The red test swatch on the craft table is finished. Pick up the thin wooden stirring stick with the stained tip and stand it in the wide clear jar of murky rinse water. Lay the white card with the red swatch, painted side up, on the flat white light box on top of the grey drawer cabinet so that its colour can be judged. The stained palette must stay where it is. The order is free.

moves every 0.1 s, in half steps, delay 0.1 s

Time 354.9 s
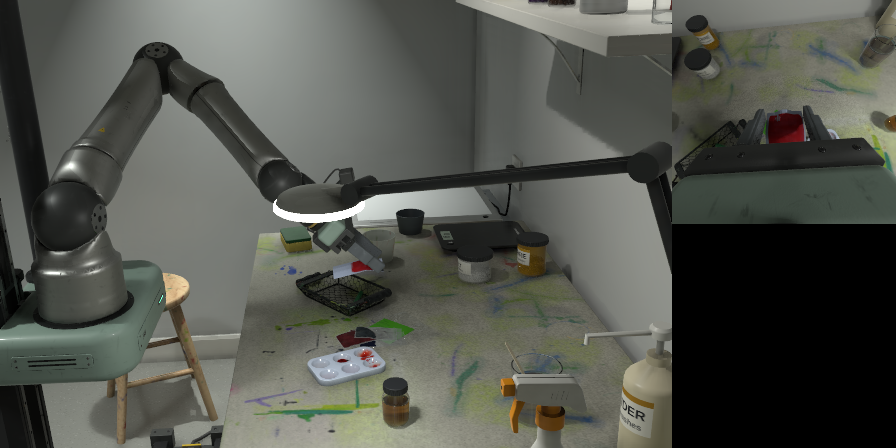C519 R510634583573568503504500400054e408549633

B499562499
B499565499
B499567500
B499569500
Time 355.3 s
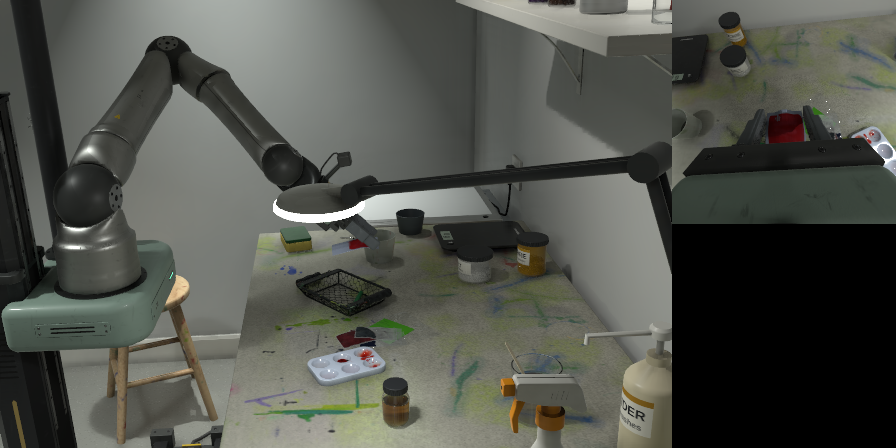C519 R510634611573568503504500400054e408549662

B498570500
B499571499
B499571499
B498572500
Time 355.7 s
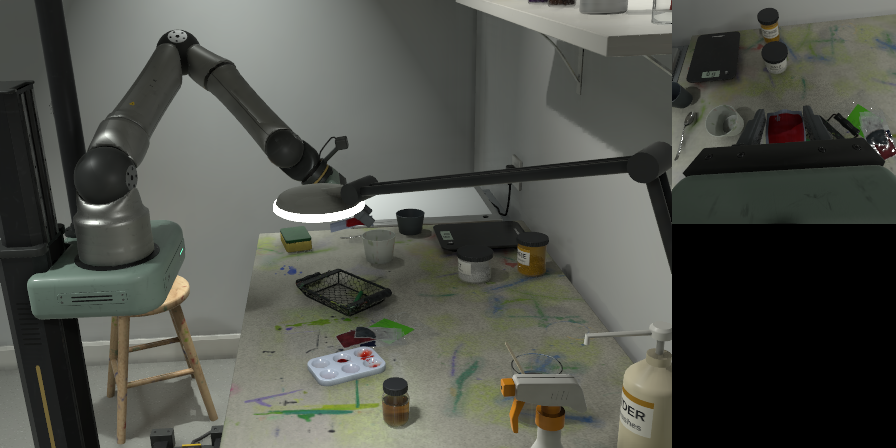C519 R509634643573569503504500400054e407549694

B499572500
B499571499
B498569499
B499568500
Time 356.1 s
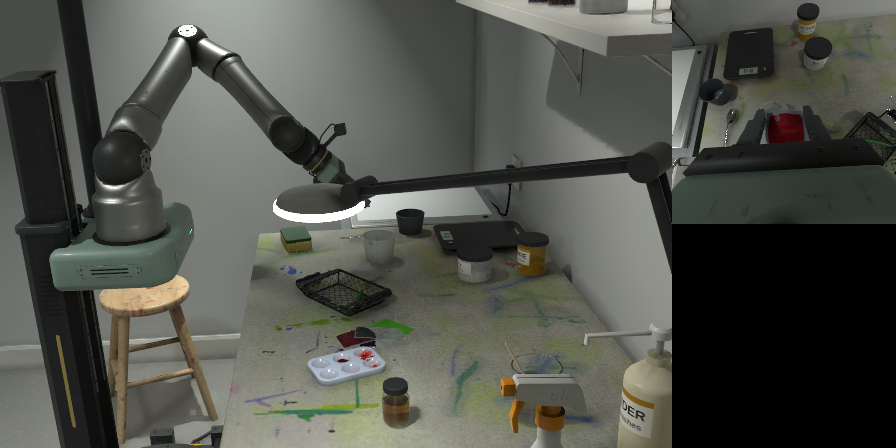C519 R508634675573568503503500400054e406549726

B499567500
B498564500
B499561500
B499558499
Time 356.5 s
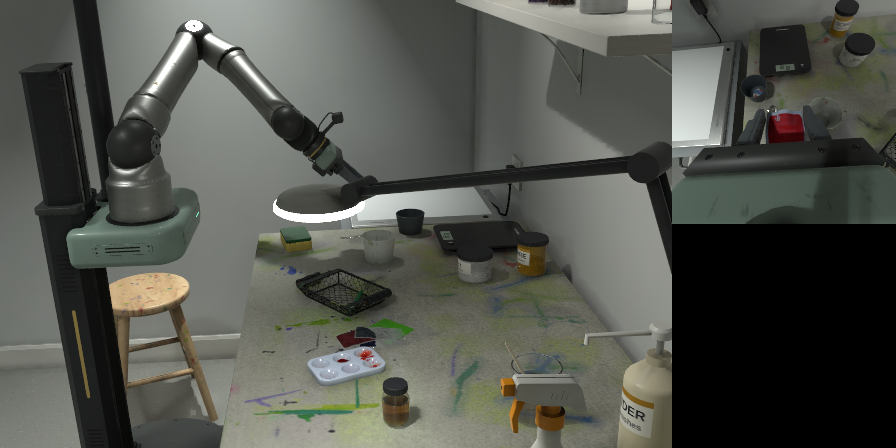C519 R507634704573568503504500400054e405549755

B499555499
B499552500
B498548500
B499543500
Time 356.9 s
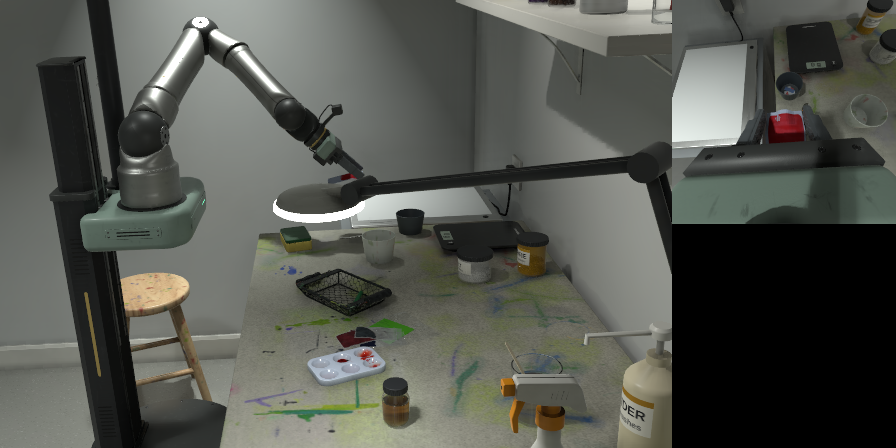C519 R506634727573569502503500400054e404549778

B500539500
B499534500
B499529500
B500524499
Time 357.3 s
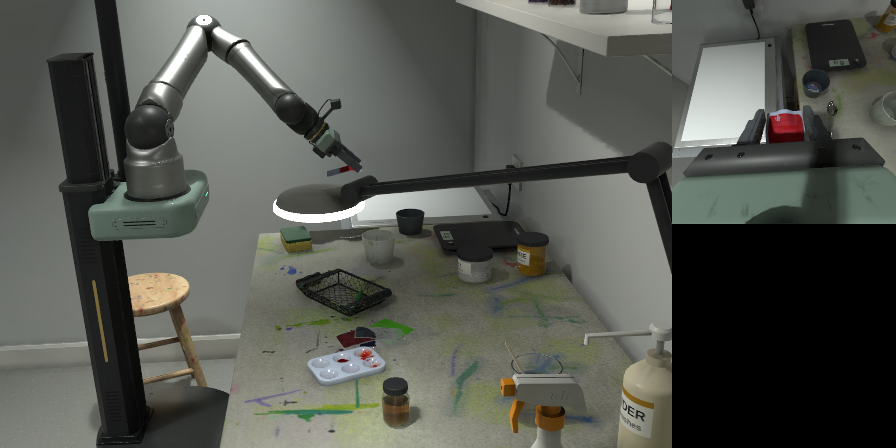C519 R506634743573568502503500400054e404549794

B500519499
B499514500
B499509500
hold
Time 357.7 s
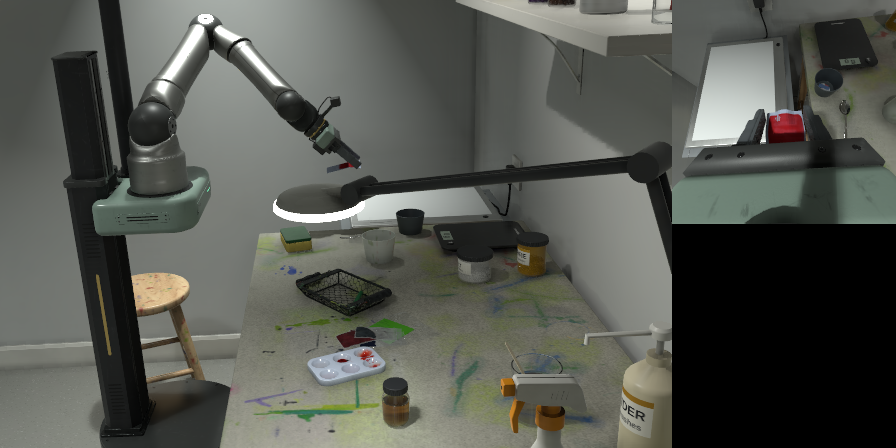C519 R506634749573568502503500400054e404549800

hold
hold
hold
hold
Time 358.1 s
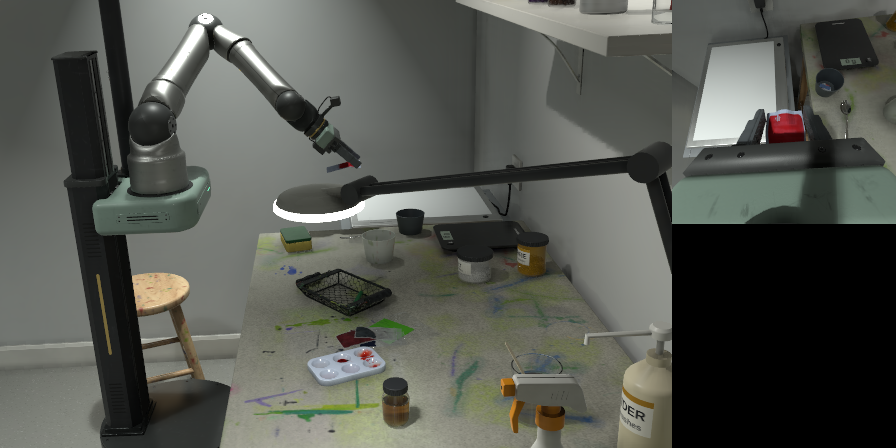C519 R506634749573569502503500400054e404549800

R510504510
R527508521
R544514535
R556520546
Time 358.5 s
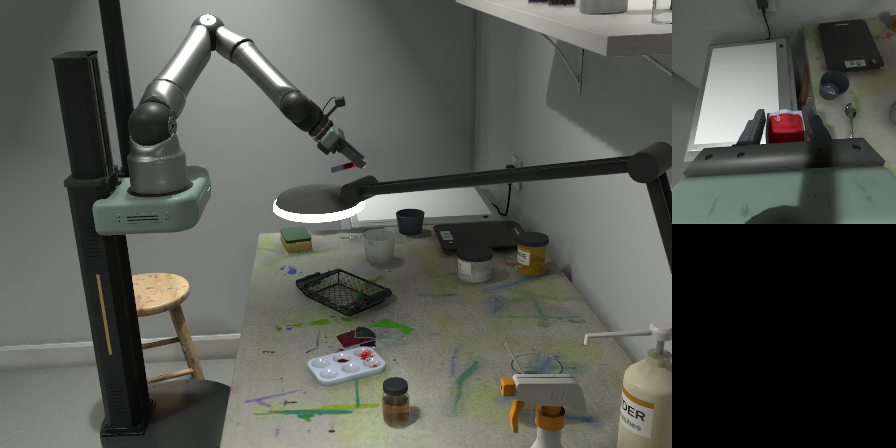C519 R511636754573569502503500400054e406551800

R564522551e529526503
R568524556
R568530556
R566534555
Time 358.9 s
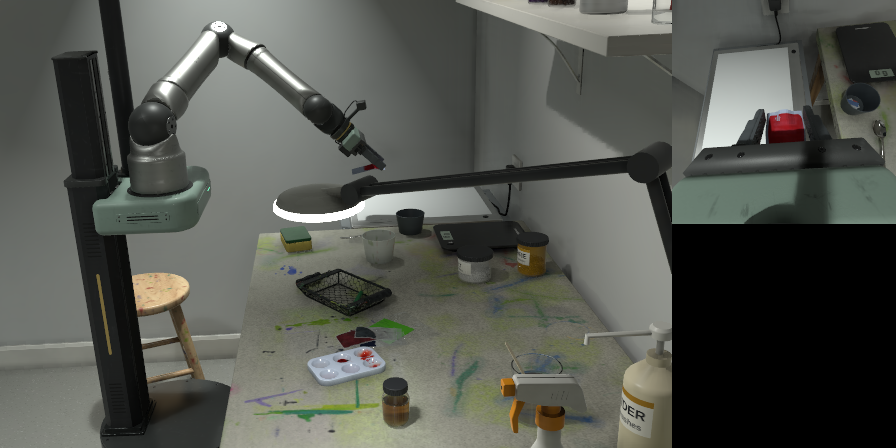C519 R526642766573569502503500400054e414556800

R563540553500498500500
R563546550e542546499
R559554548
R555558547
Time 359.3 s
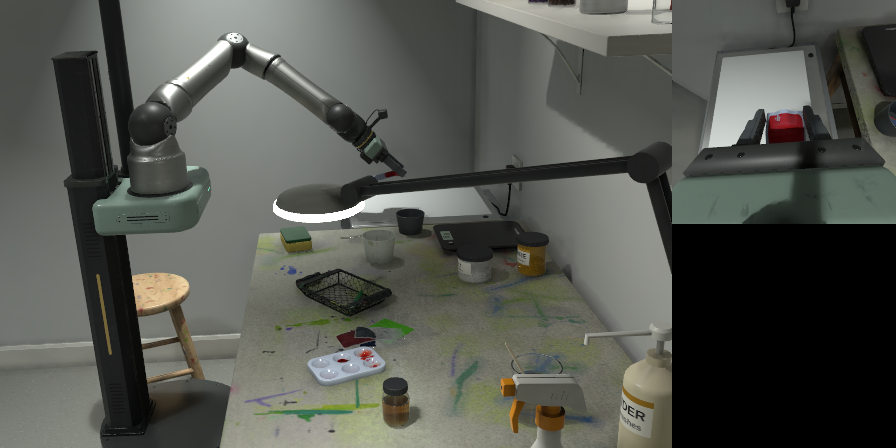C519 R541652777572569503504500400054e424565799

R551556542
R546552536
R534540528
R522524517
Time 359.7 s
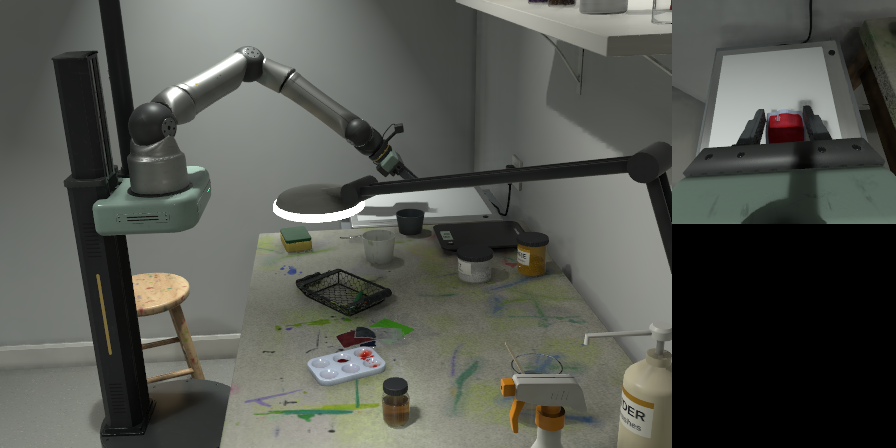C519 R551663785573569503504500400054e433574796

R510510510
hold
hold
hold
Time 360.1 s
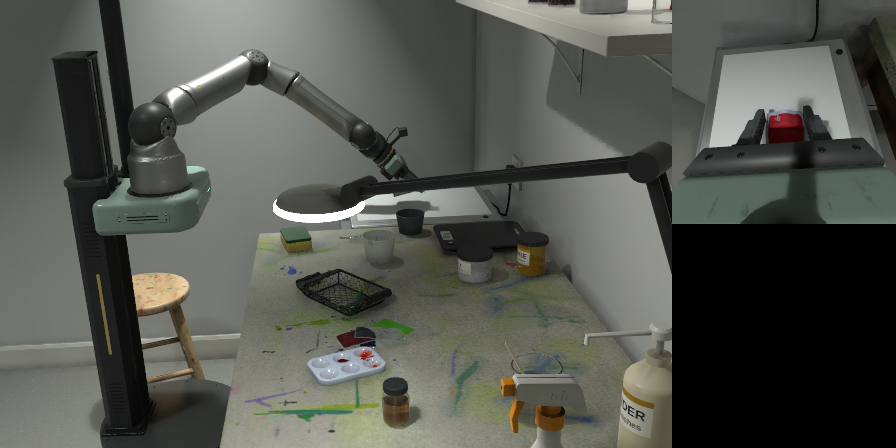C519 R552664787573569503504500400054e434574796

R503512502
R508524506
R512534511
R511538512
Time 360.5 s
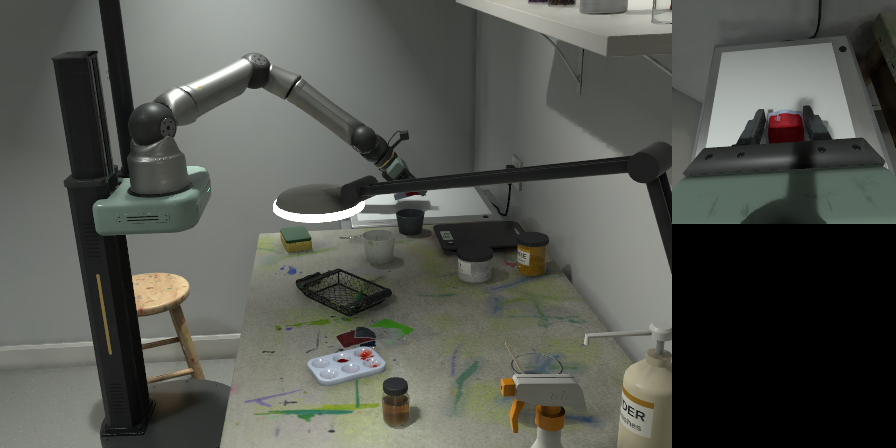C519 R554669788573569503504500400054e436578795

R509534508
R505526503
R502520501
R501514503
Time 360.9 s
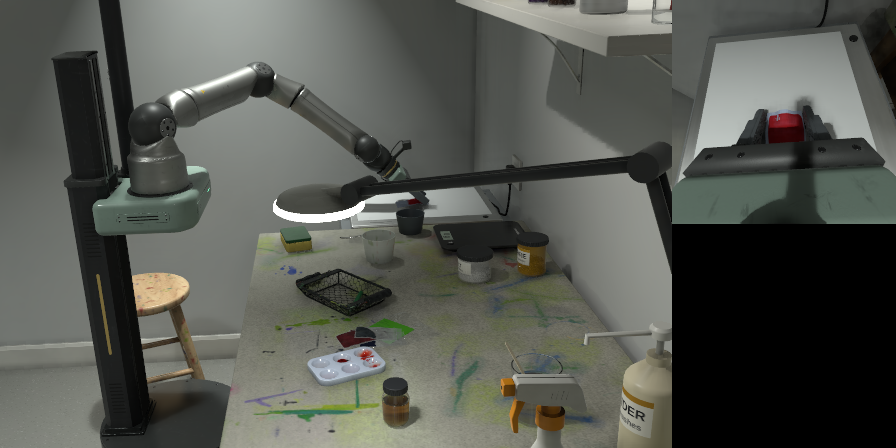C519 R555676789573569503504500400054e438584795

hold
hold
R498506499500500500516
hold
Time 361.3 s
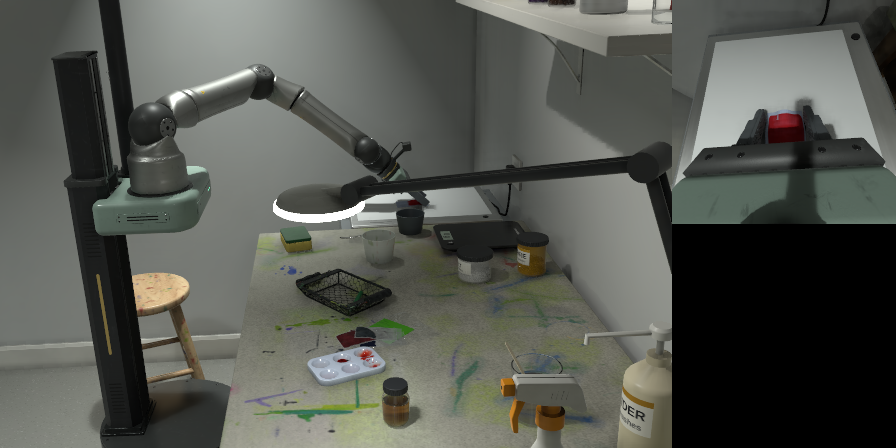C519 R555676790573568503504500400067e437585796

hold
hold
R499498502
R500484500
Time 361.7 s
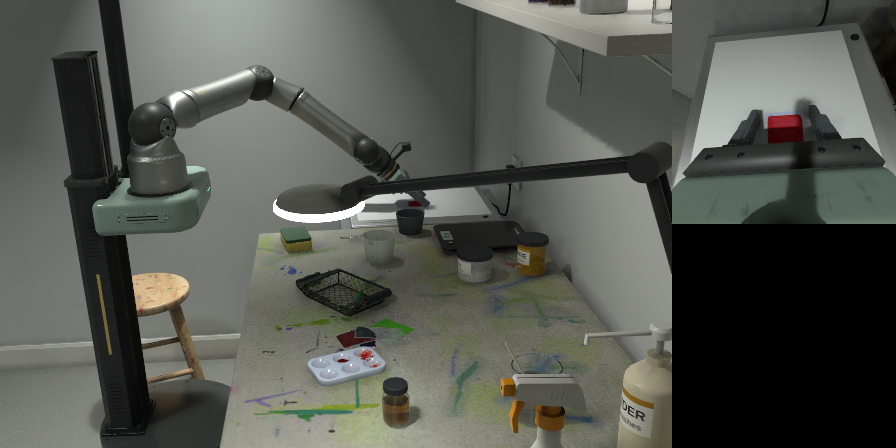C519 R555676789573568503504500400070e437585796

R494464498500500500508e490466500
R479448498e477456509
R464438500500500500510e461444514
R451438498e453440516
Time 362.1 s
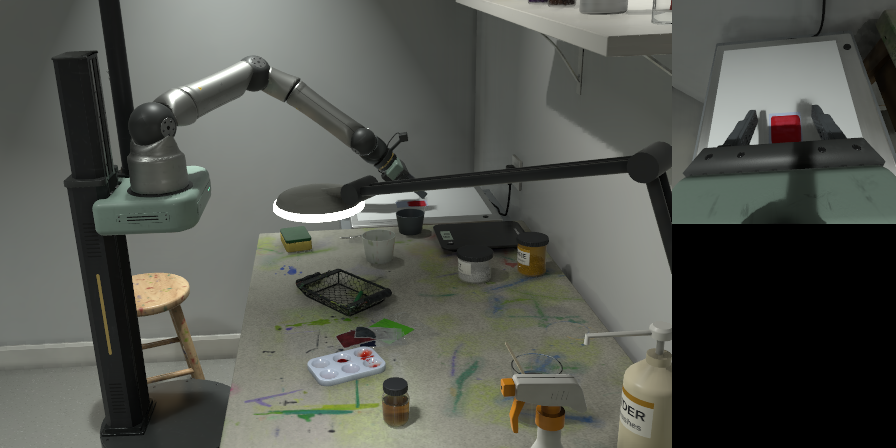C519 R550665789573568503504500400084e432576798

R445440499499500502504e448442515
R450446499e452446510
R460458499e459456506
R472470498e473468501
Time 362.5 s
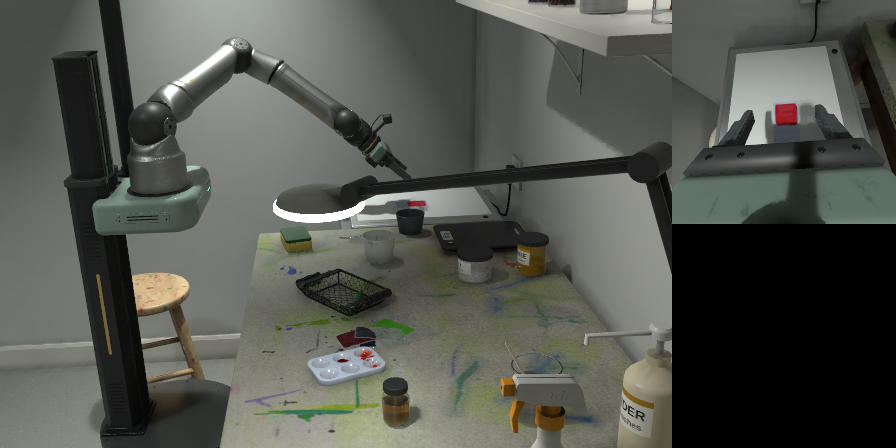C519 R539653789573569503504500400088e421564800

R484482499e486480500
Re497490498
R498500499500500500503
hold
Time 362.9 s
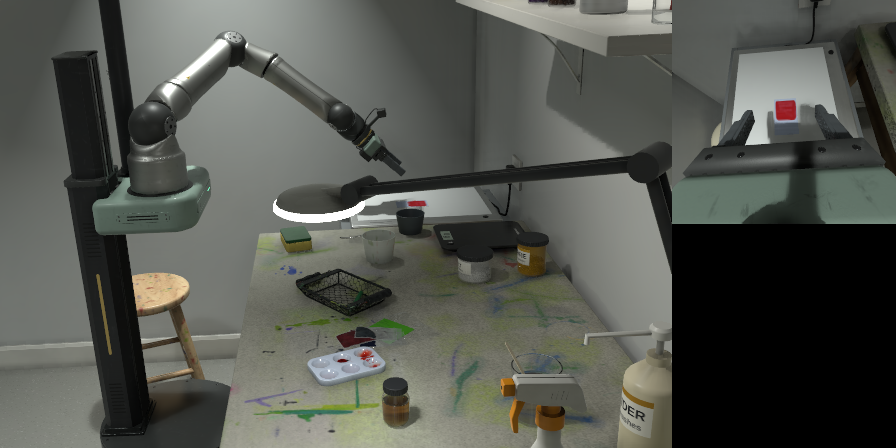C519 R537651789573569503504500400091e419562800

R500500500500500500497
hold
hold
hold
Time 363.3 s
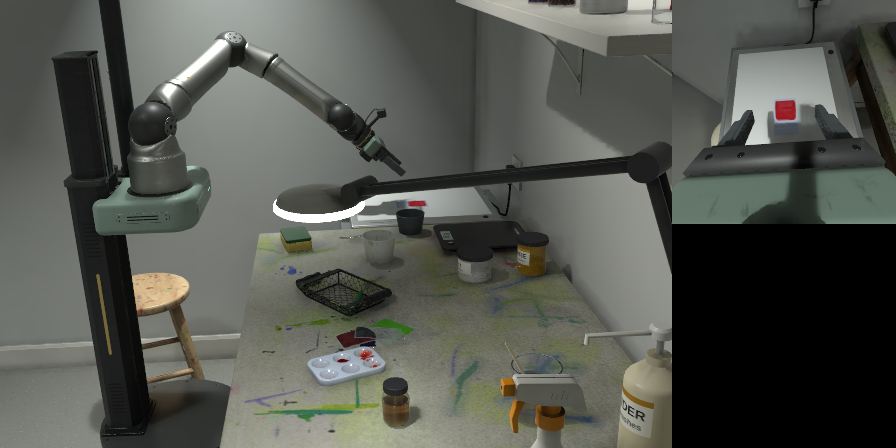C519 R537651789573569503504500400088e419562800

hold
hold
hold
hold
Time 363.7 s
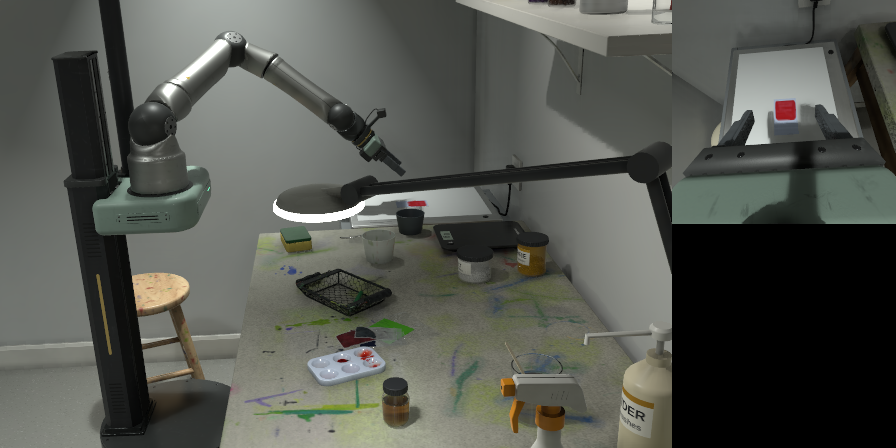C519 R537651789573569503504500400088e419562800

hold
hold
hold
hold
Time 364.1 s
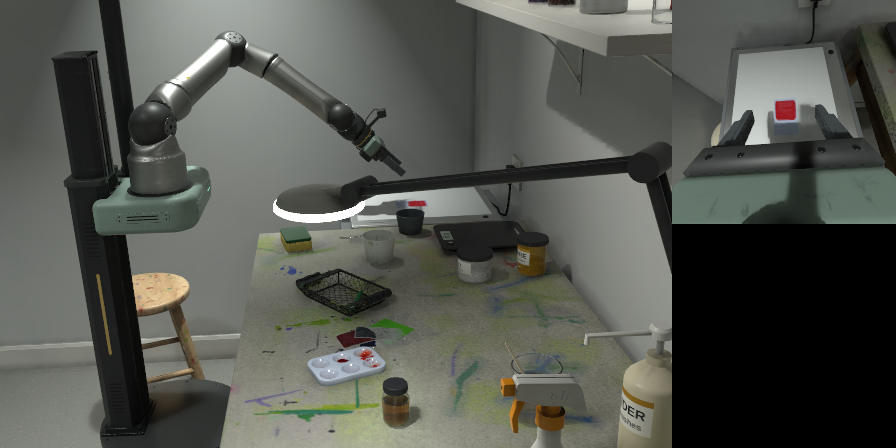C519 R537651789573569503504500400088e419562800

hold
hold
hold
hold
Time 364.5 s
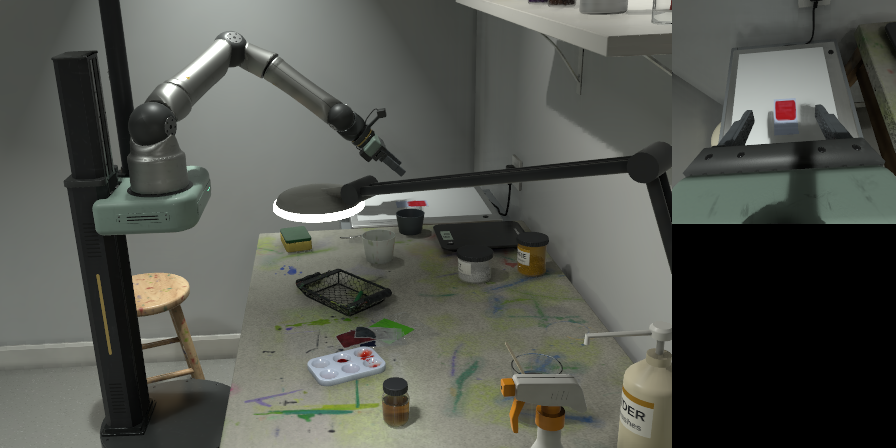C519 R537651789573569503504500400088e419562800

done
